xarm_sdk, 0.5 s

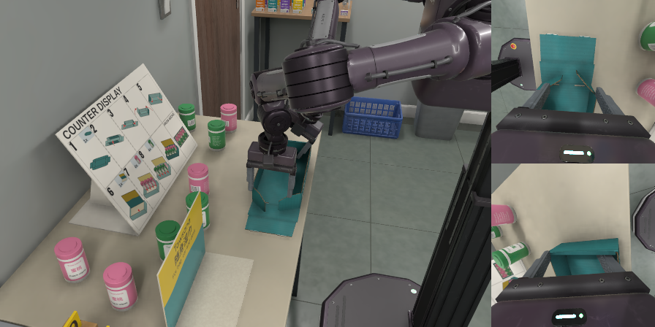R 430 -105 44, 45 -7 -89, -88 15 -45, 90. L 434 140 62, 2 -1 -100, 100 -2 2, 90. Base. Camera 295 965 712, 20 -80 -57, -97 -24 0
right.set_servo_cartesian([430.2, -105.2, 44.0, -153.1, 0.2, -99.8])
right.set_gripper_position(696)
left.set_servo_cartesian([433.6, 139.7, 62.0, 179.1, 0.6, 88.6])
left.set_gripper_position(693)
base.move(0.0, 0.0, 0.0)

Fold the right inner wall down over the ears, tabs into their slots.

right.set_servo_cartesian([430.7, -89.2, 64.8, -160.3, 0.2, -96.5])
right.set_gripper_position(568)
left.set_servo_cartesian([430.7, 140.9, 53.4, 179.8, 0.3, 88.6])
left.set_gripper_position(695)
